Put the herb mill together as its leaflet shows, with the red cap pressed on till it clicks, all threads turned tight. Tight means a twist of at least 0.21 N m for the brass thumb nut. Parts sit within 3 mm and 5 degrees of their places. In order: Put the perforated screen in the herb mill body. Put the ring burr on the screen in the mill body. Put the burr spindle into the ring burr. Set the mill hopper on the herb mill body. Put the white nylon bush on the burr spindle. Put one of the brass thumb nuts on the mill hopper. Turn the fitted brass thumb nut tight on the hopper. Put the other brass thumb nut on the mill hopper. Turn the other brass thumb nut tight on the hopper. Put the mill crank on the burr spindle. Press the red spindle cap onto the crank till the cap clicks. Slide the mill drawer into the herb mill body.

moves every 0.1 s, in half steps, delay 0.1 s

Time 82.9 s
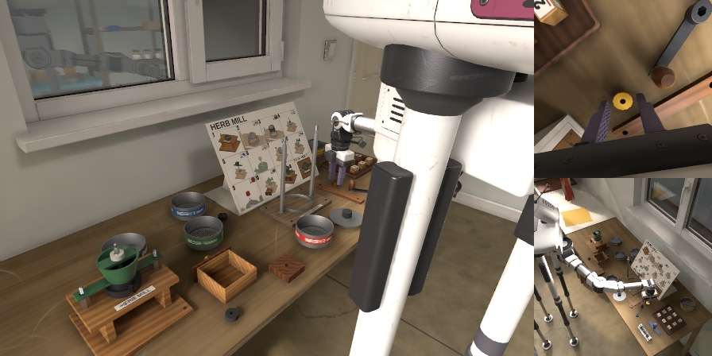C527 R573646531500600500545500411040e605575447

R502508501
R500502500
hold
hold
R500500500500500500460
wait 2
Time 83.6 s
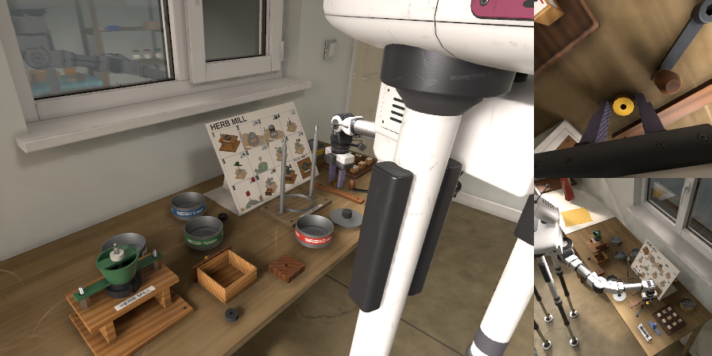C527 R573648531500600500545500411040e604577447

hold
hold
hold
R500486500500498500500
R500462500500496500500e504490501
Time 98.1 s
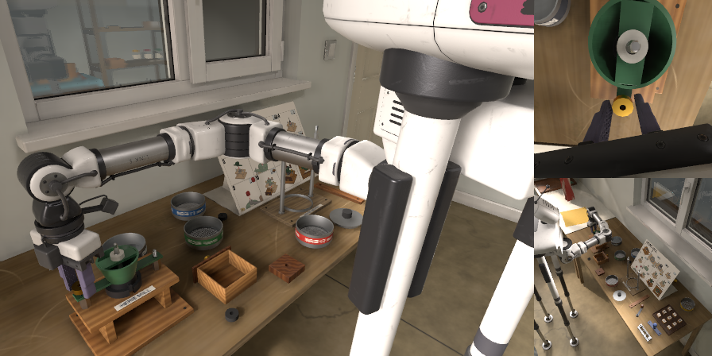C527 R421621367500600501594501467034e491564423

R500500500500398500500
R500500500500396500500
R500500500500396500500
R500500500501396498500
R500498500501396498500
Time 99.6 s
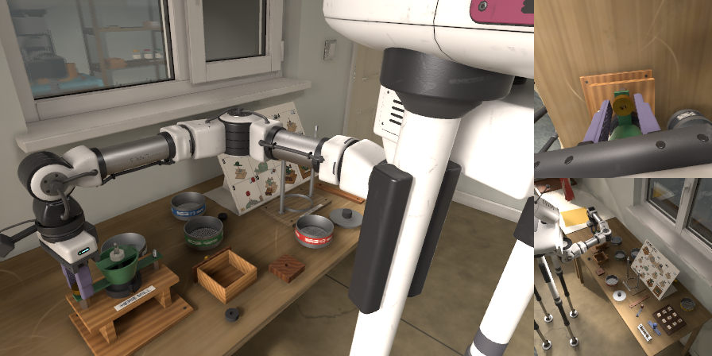C527 R421621367499600501414499552034e491564423

R500500500501396498500
R500500500501396498500
R500500500499396498500
R500500500499396498500
R498500499500396500500
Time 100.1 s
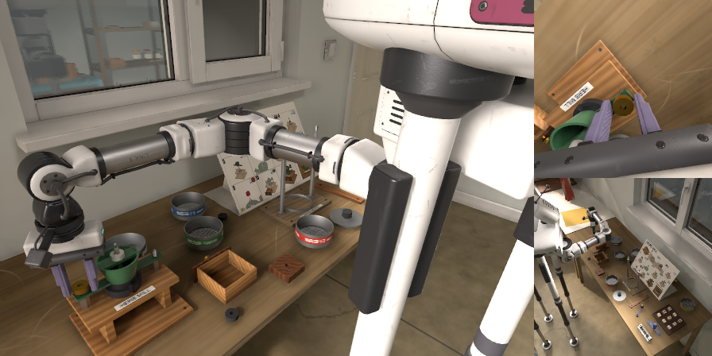C527 R421621367500600501410500457034e491563423

R498500499500396500500
R500500500500396500500
R500500500500396500500
R500500500501396498500e498506499
R500500500501404498500
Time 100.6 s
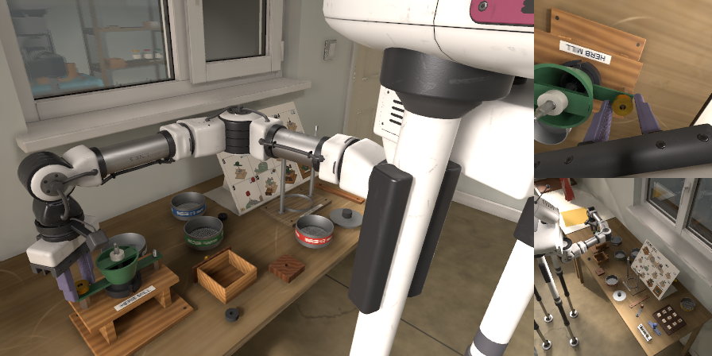C527 R421621367499600501486501401034e491562423

R500500500500440500500
hold
hold
hold
R500500500500500500466
hold
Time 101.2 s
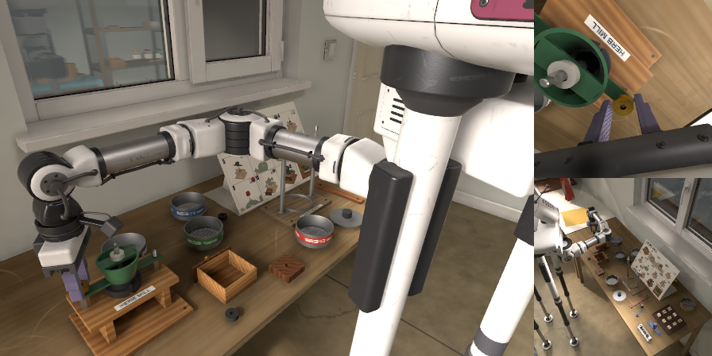C527 R421621367499600502522502402034e491563423

hold
hold
hold
hold
R500500500500524500500
R500500500500566500500
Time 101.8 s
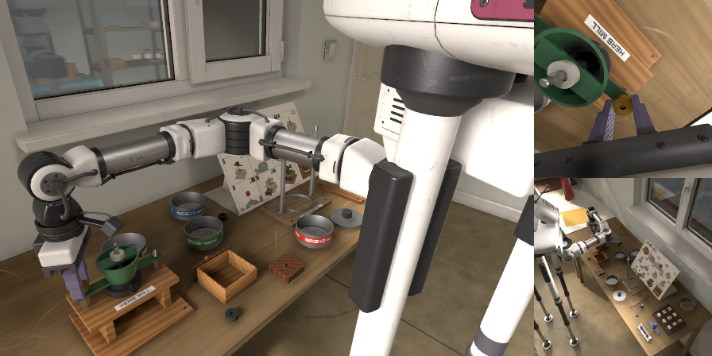C527 R421621367499600501520502402026e491563423

R500500500500594500500
R500500500500602500500
R500500500499604502500
R500500500499604502500
R500500500500604500500e501506502
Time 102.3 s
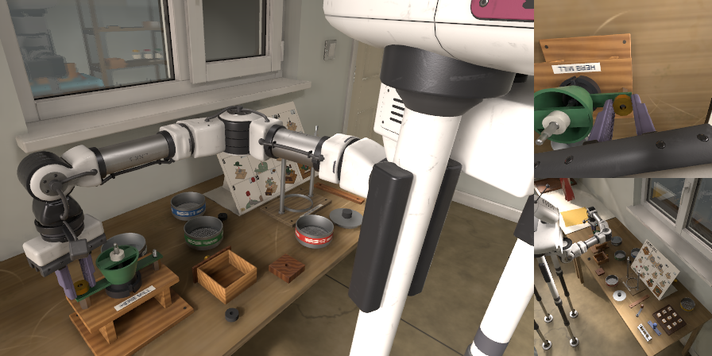C527 R421621367500600501436501423026e491563423

R500500500500604500500
R500500500501604502500
R500500500501604502500
R500500500499604502500
R500500500499604502500e499504502
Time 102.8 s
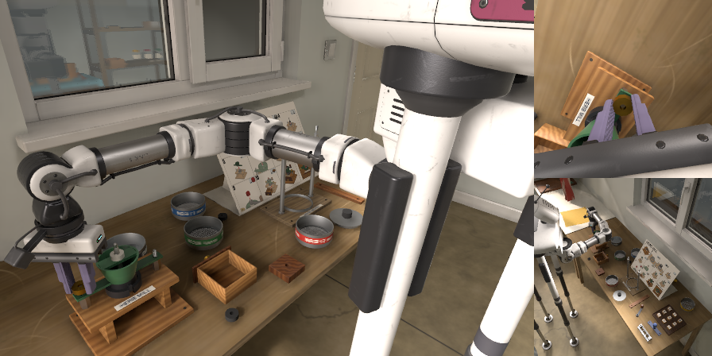C527 R421621367500600501401500510026e491563423

R500500500501604502500
R500500500501604502500
R500500500501602502500
R500500500501602502500
R500500500502604501500
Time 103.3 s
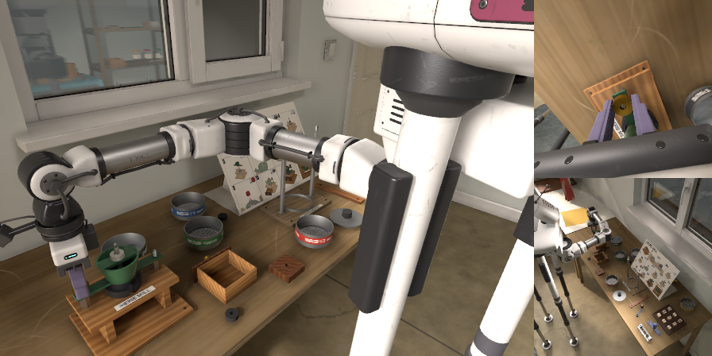C527 R421621367500600501453499588026e491563423

R500500500502604501500
R500500500502604501500
R500500500502604501500
R500500500502604501500
R500500500502604501500
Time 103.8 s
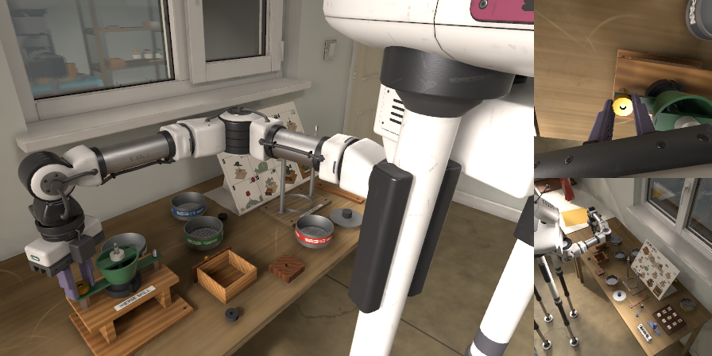C527 R421621367500600500547500588026e491563423

R500500500502604501500
R499500502502604501500
R499500502502604501500
R500500500502604501500
R500500500502604501500
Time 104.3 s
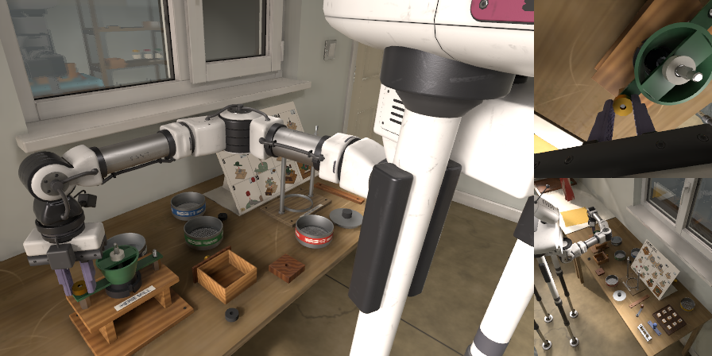C527 R421621367499600500600501510026e491562423

R500500500502604501500
R500500500502580501500
R500500500502538501500
R500500500500510500500
hold
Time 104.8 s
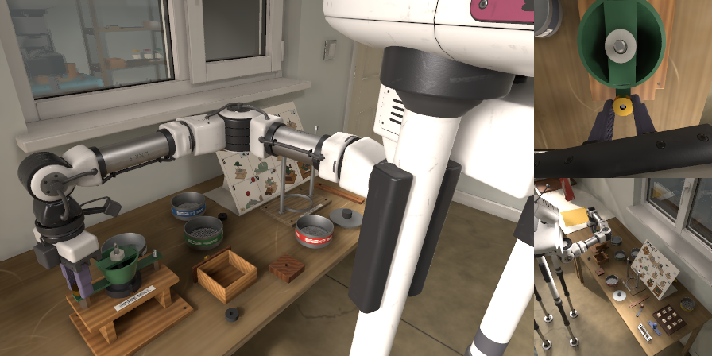C527 R421621367499600501585501447026e491561423

hold
R500500500500500500510
R500500500500500500508
hold
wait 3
R500500500500476500500
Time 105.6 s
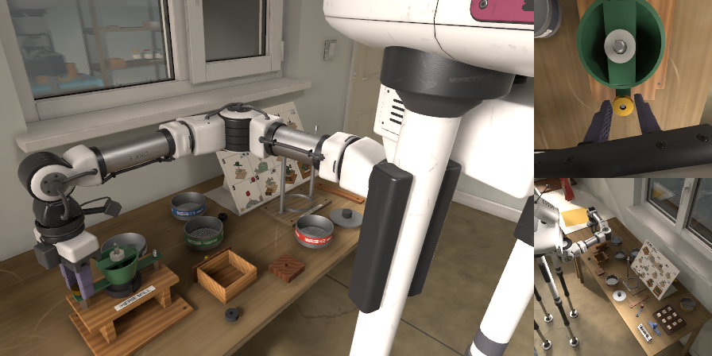C527 R421621367499600501584501446034e491561423

R500500500500436500500
R500500500501406498500
R500500500501398498500
R500500500500396500500
R500500500500396500500
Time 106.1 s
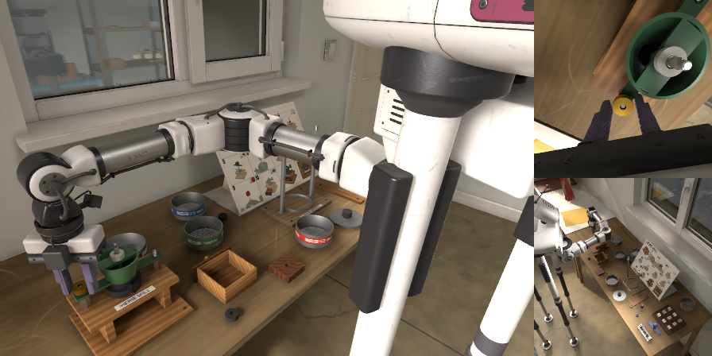C527 R421621367500600501599500514034e491561422

R500500500500396500500
R500500500500396500500
R500500500500396500500
R500500500501396498500e498526501
R500500500501396498500
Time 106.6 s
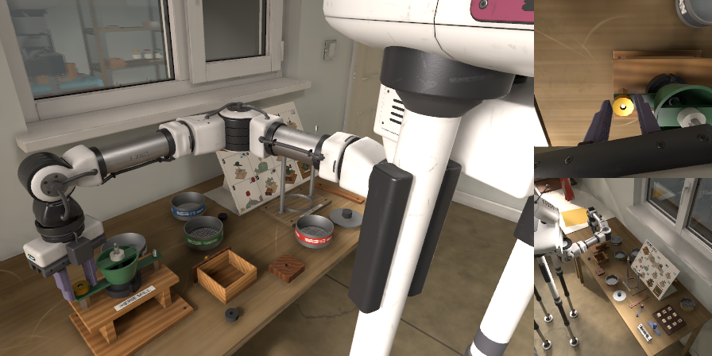C527 R421621367499600502543499590034e491561423

R500502500499396498500
R499500502500396500500
R500500500500398500500
R500500500500398500500
R500500500498396499500
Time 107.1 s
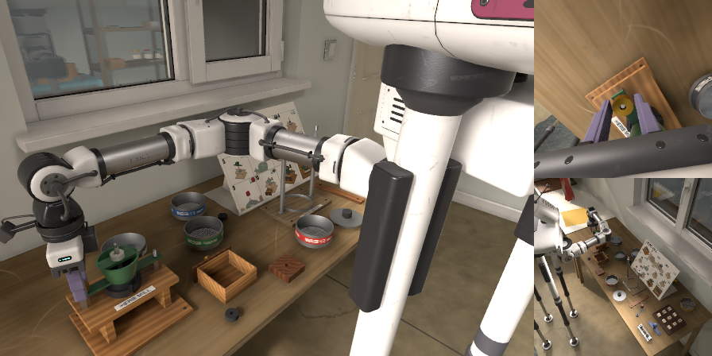C527 R421621367500600502449498586034e491563423

R500500500499396498500
R500500500501396498500
R500500500500396500500e498504499
R500500500500396500500
R500500500500396500500
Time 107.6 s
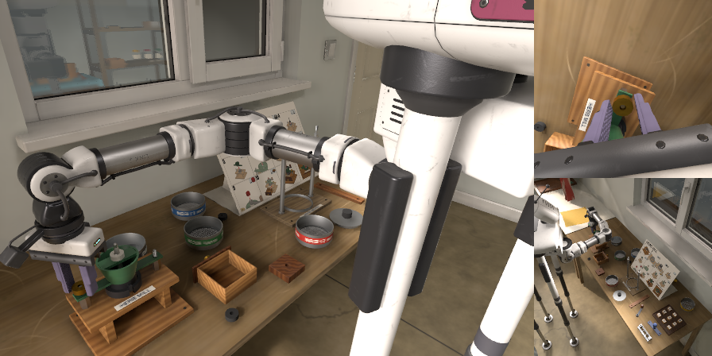C527 R421621367499600501400499505034e491563423

R500500500501396498500
R500500500501396498500
R500500500499396498500
R500500500498396499500
R500500500500398500500
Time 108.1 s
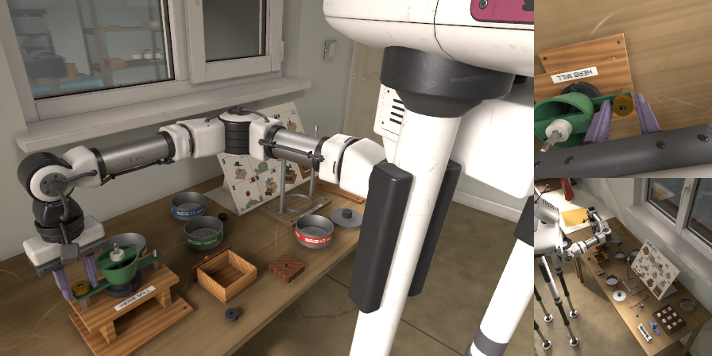C527 R421621367500600501441501420034e491563423

R500500500500398500500
R500500500501396498500e498504499
R499500502501418498500
R500500500500462500500
R500500500500490500500
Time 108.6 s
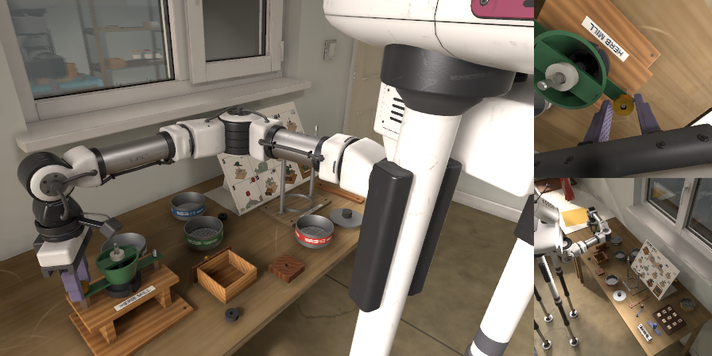C527 R421621367500600501521501402034e491563423

hold
hold
R500500500500502500466
hold
hold
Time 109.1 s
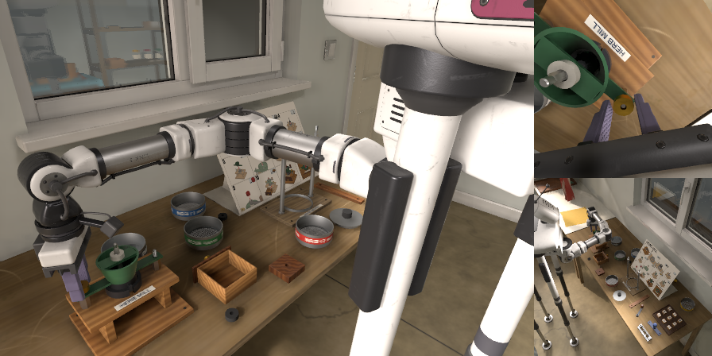C527 R421621367500600501522501402034e491563423

hold
hold
hold
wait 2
R500500500500524500500
R500500500500566500500
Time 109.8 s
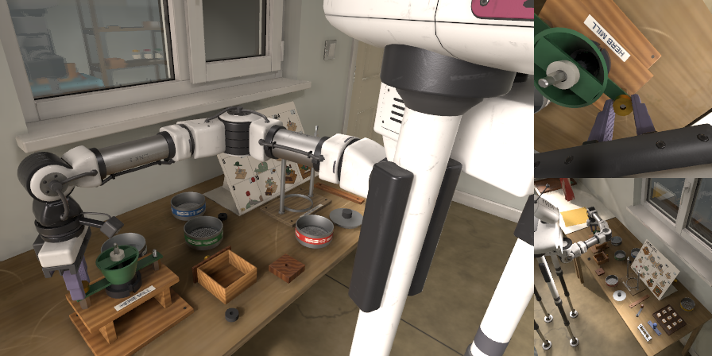C527 R421621367500600501522501402026e491563423

R500500500500594500500
R500500500501602502500
R500500500501604502500e499504502
R500500500500604500500
R500500500500604500500
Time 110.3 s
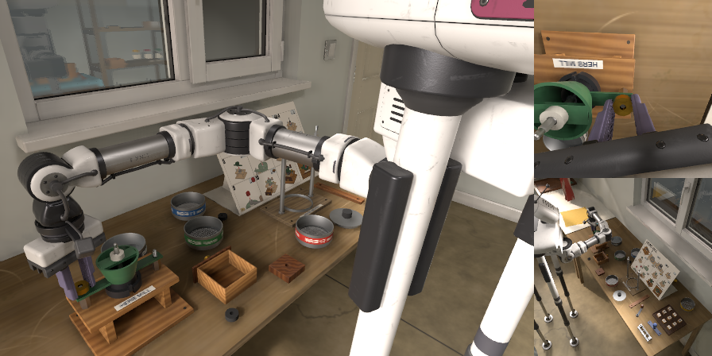C527 R421621367500600501444501417026e491563423

R500500500501604502500
R500500500501604502500
R500500500502604501500
R500500500500604500500
R500500500501604502500e499506502
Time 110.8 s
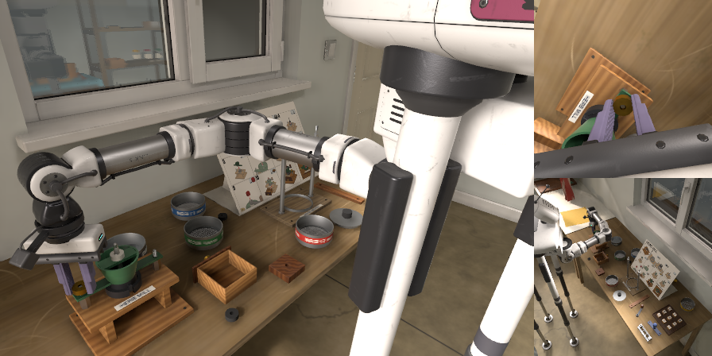C527 R421621367500600501400500501026e491563422

R500500500501604502500
R500500500499604502500
R500500500501604502500
R500500500501604502500
R500500500501604502500
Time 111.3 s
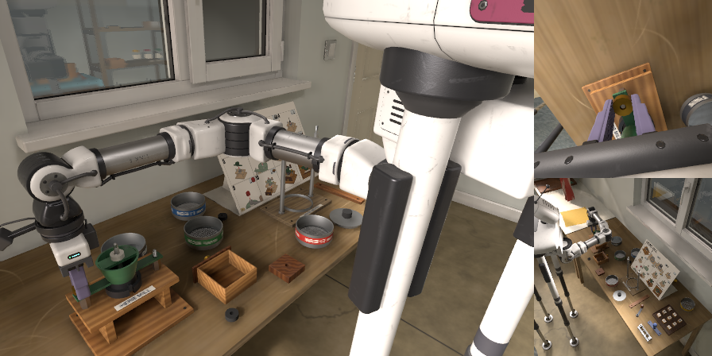C527 R421621367500600501445499584026e491564423

R500500500502604501500
R500500500502604501500
R500500500501604502500
R500500500502604501500
R500500500502604501500
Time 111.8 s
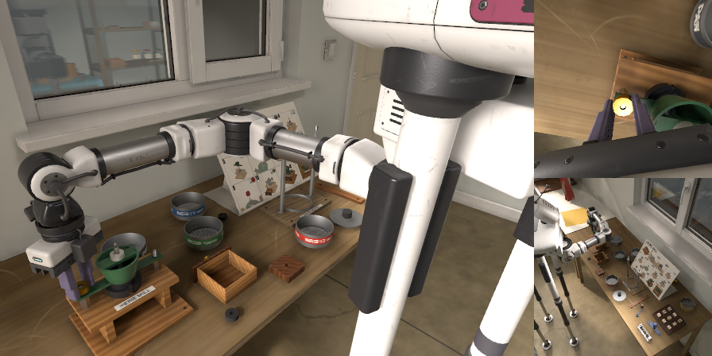C527 R421621367500600501539500592026e491563423

R500500500502604501500
R500500500502604501500
R500500500502604501500
R500500500502604501500
R500500500502604501500
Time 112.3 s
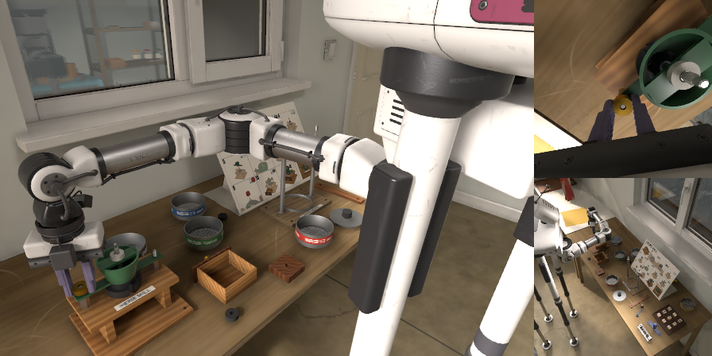C527 R421621367500600501598500518026e491562423

R500500500502604501500
R500500500502580501500
R500500500500538500500
hold
hold
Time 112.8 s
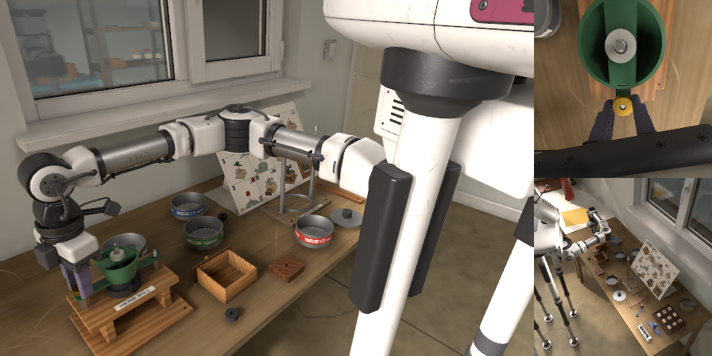C527 R421621367500600501584501446026e491561422

R500500500500500500510
R500500500500500500508
hold
hold
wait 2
R500500500500492500500
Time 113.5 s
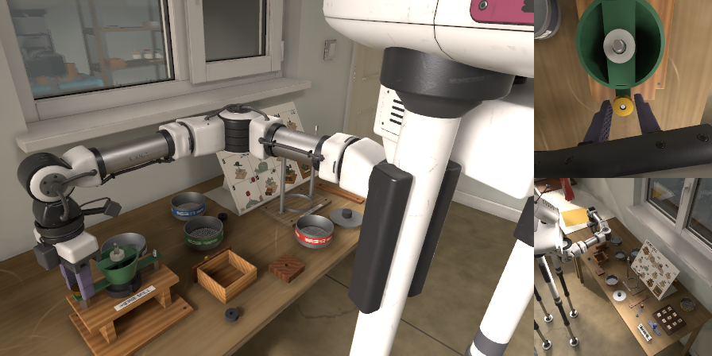C527 R421621367500600501584501446034e491561422

R500500500500456500500
R500500500500418500500
R500500500500400500500
R500500500500396500500
R500500500500396500500
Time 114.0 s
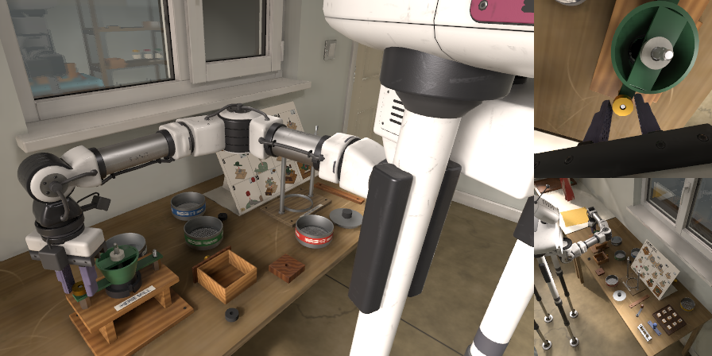C527 R421621367500600501600500494034e491561423

R500500500500396500500
R500500500501396498500e498526501
R499500502501398498500
R500502500498398499500
R500500500500396500500
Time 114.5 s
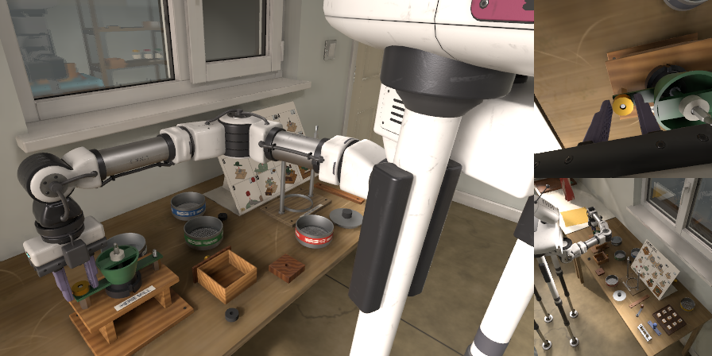C527 R421621367500600501560499580034e491565422

R500500500500396500500
R500500500500396500500
R499500502501396498500
R500498500501396498500
R500500500498396499500
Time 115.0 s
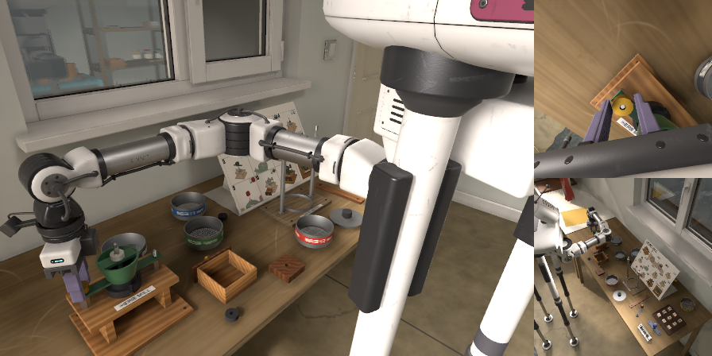C527 R421621367500600502467498594034e491563423

R500500500498396499500
R500500500500396500500
R501500498501396498500e498504499
R500500500501396498500
R500500500500398500500
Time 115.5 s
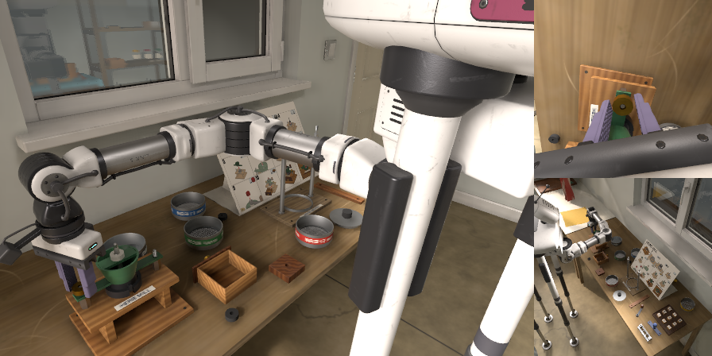C527 R421621367500600501403499525034e491563423

R500500500500398500500
R500500500501396498500
R500500500499396498500
R500500500499396498500
R500500500500396500500
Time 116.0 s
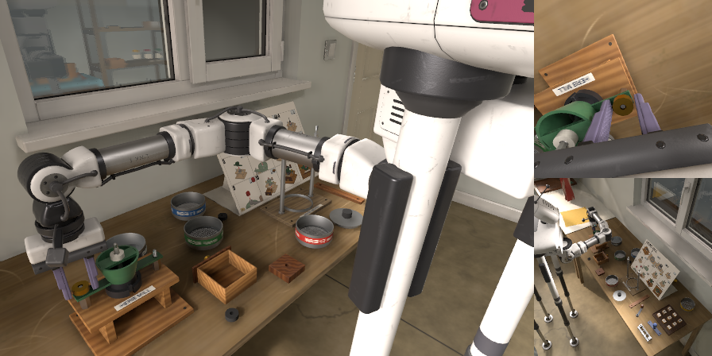C527 R421621367500600501425501434034e491563423

R500500500500396500500
R499500502500396500500
R499500502501404498500
R500500500501440498500
R501500498500478500500
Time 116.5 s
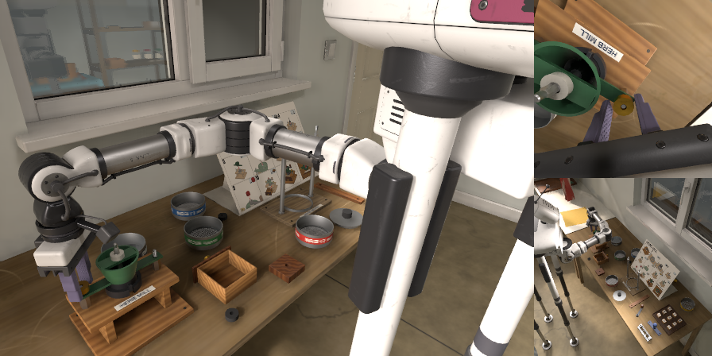C527 R421621367500600501512501401034e491563423

R500500500
hold
R500500500500502500466
hold
hold
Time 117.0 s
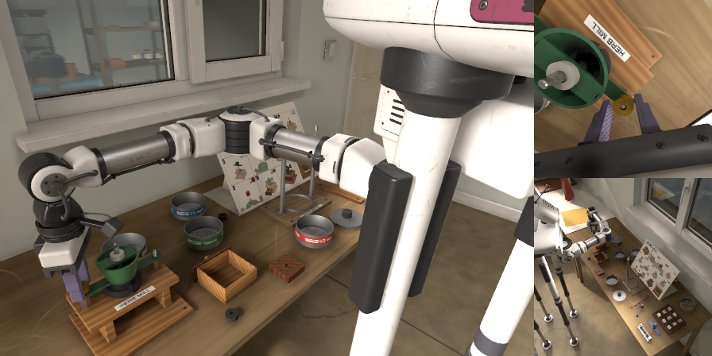C527 R421621367499600501521501402034e491562423

hold
hold
hold
R500500500500506500500
R500500500500544500500e498506499
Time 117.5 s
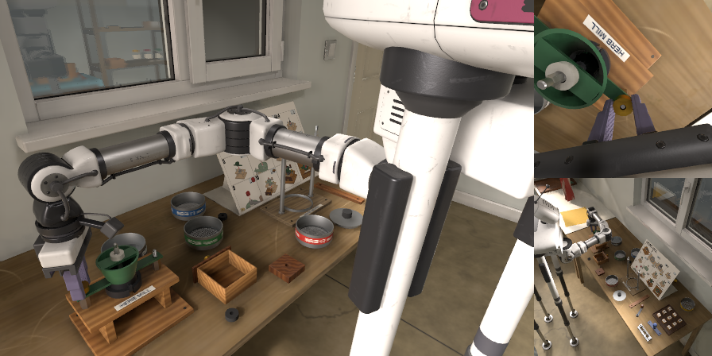C527 R421621367500600501521501402026e491562423

R500500500500582500500
R500500500500600500500
R500500500500604500500
R500500500501604502500
R499500502501604502500e499504502
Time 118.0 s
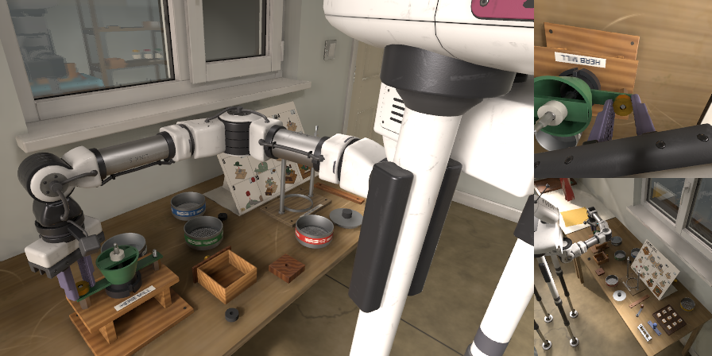C527 R421621367500600501452501412026e491563423

R499500502502604501500
R499500502500604500500
R500500500501604502500
R500500500501604502500
R499500502499604502500
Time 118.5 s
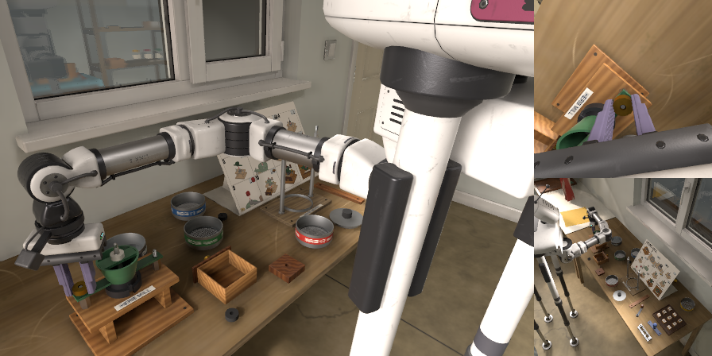C527 R421621367500600501400500491026e491563423

R499500502499604502500
R499500502501604502500
R499500502502604501500
R499500502502604501500
R499500502502604501500
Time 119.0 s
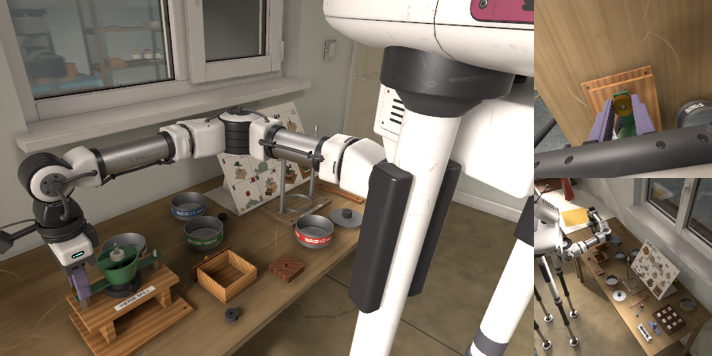C527 R421621367500600501437499578026e491563423

R499500502502604501500
R499500502502604501500
R500500500502604501500
R500500500504604501500
R500500500504604501500
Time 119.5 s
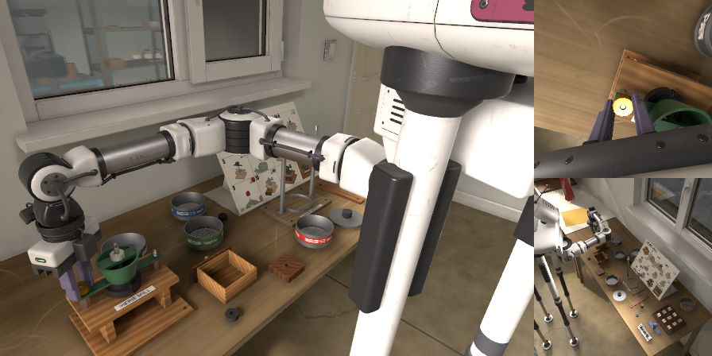C527 R421621367500600500530500595026e491562423

R500500500502602501500
R500500500502602501500
R500500500502604501500
R500500500502604501500
R500500500502604501500
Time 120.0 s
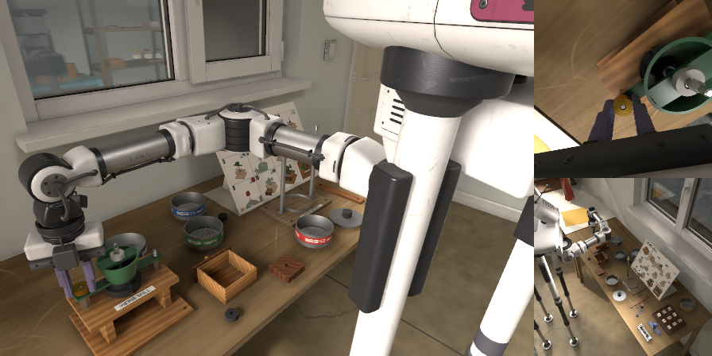C527 R421621367500600501596500528026e491561423

R500500500500604500500
R500500500500598500500
R500500500502560501500
R500500500502520501500
Re501546502
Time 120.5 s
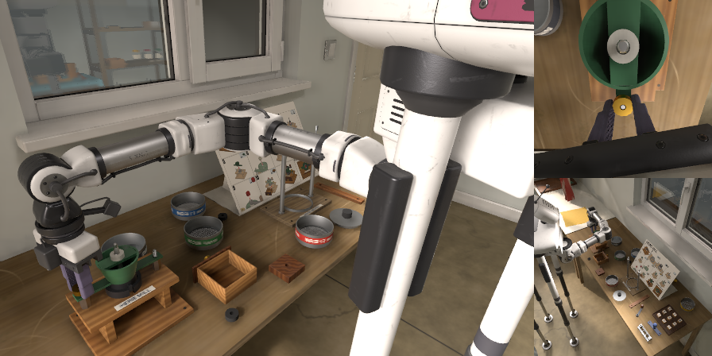C527 R421621367500600501585501447026e491560422

hold
R500500500500500500510
R500500500500500500508
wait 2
R500500500500494500500
R500500500500458500500
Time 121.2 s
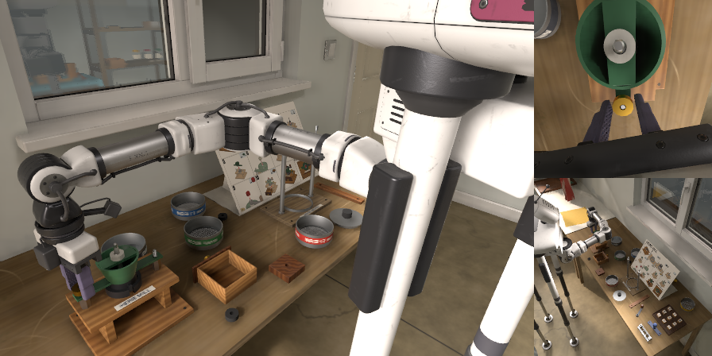C527 R421622367500600501584501446034e491560422

R500500500500418500500
R500500500500398500500
R499500502500396500500
R500500500500396500500
R500500500500396500500
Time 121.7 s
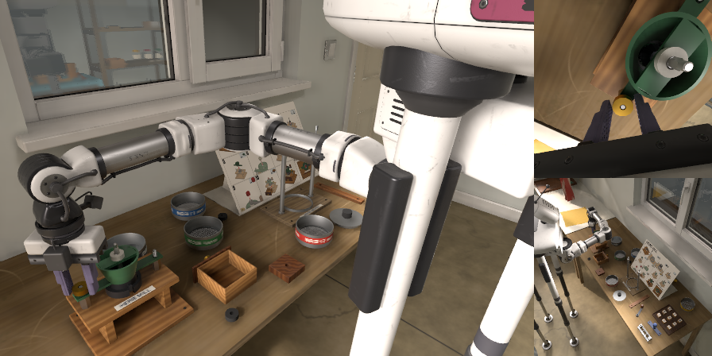C527 R421621367500600501599500514034e491560423

R500500500501396498500
R500500500501396498500
R500500500498396499500
R500500500498398499500
R500500500500398500500
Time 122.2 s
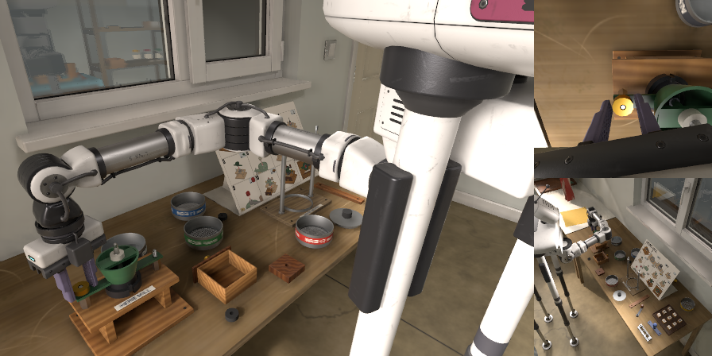C527 R421621367500600501543499590034e491560423

R500500500500396500500
R500500500501396498500
R500500500501396498500
R500500500500396500500
R500500500498396499500
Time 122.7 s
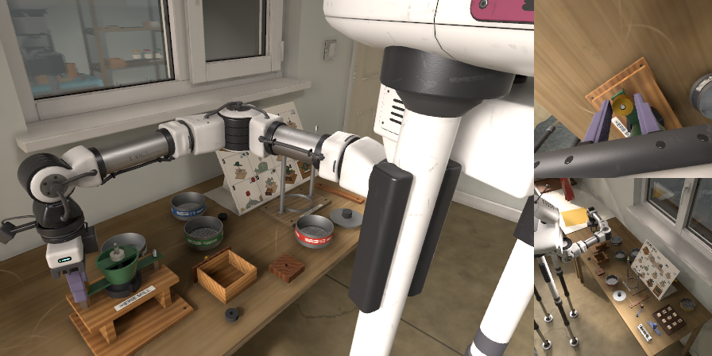C527 R421621367500600502449499586034e491560422

R500500500499396498500e498528501
R500500500501396498500
R500502500500396500500
R500500500500396500500
R500500500500396500500
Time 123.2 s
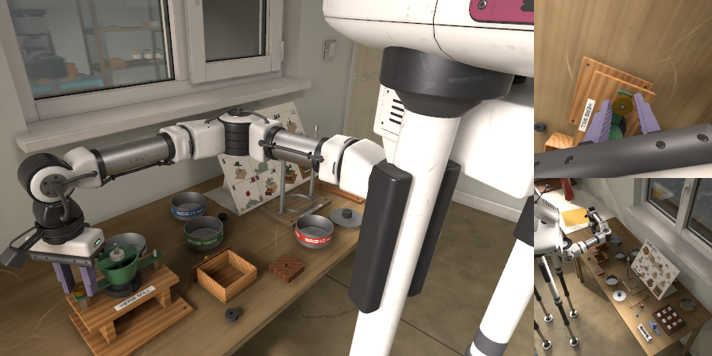C527 R421622367500600501400500505034e491564423

R500500500500396500500
R500500500501398498500
R500500500501398498500
R500500500499396498500
R500500500499396498500
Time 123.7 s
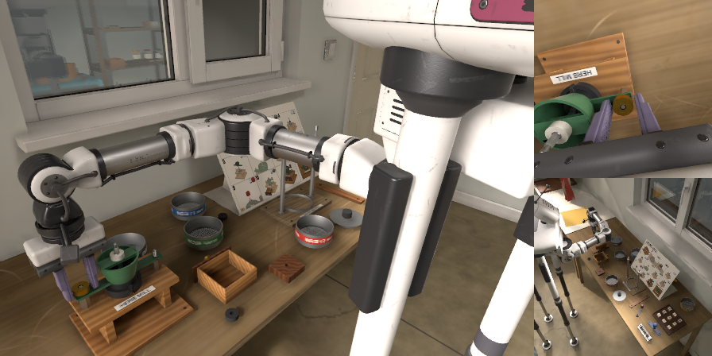C527 R421622367499600502440501420034e491563423

R500500500500396500500e499506502
R500500500500404500500
R500500500500440500500
R500500500500478500500
hold
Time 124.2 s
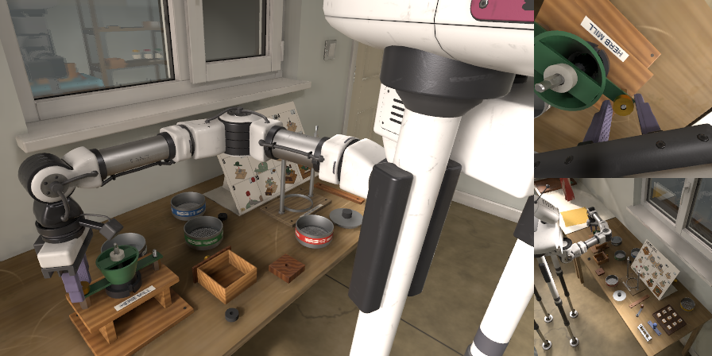C527 R421621367499600501520501402034e491563423

hold
R500500500500502500466
hold
R500500500500500500500
hold
